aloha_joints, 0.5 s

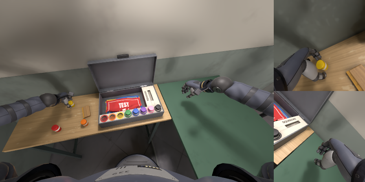R joints 55 73 -72 110 61 -43 23, 512 -318 148, 0 0 -100, 93 36 0, 20, tips 15 29 124, 21 65 125, 4 64 125, -13 65 121, -28 66 109. L joints 52 74 -86 93 33 -39 76, 510 486 43, 0 0 -100, -91 -41 0, 54, tips 15 -12 125, 24 -81 126, 7 -81 125, -10 -40 66, -21 -39 59. Torso joints 810. Base. Head 0 52. Camera 125 0 675, 62 0 -79, 0 -100 0
[0.910, 1.292, -1.500, 1.619, 0.581, -0.686, 1.328, 0.56, 0.015, -0.012, 0.125, 0.024, -0.081, 0.126, 0.007, -0.081, 0.125, -0.010, -0.040, 0.066, -0.021, -0.039, 0.059, 0.958, 1.281, -1.264, 1.925, 1.067, -0.753, 0.403, 0.21, 0.015, 0.029, 0.124, 0.021, 0.065, 0.125, 0.004, 0.064, 0.125, -0.013, 0.065, 0.121, -0.028, 0.066, 0.109, 0.810, 0.000, 0.000, 0.000, 0.000, 0.907]

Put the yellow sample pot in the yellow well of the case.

[0.907, 1.289, -1.500, 1.615, 0.577, -0.683, 1.331, 0.45, 0.015, -0.017, 0.125, 0.024, -0.076, 0.126, 0.007, -0.076, 0.125, -0.010, -0.040, 0.066, -0.021, -0.039, 0.060, 0.958, 1.281, -1.264, 1.925, 1.067, -0.753, 0.403, 0.21, 0.015, 0.029, 0.124, 0.021, 0.065, 0.125, 0.004, 0.065, 0.125, -0.013, 0.065, 0.121, -0.028, 0.066, 0.109, 0.810, 0.000, 0.000, 0.000, -0.003, 0.907]
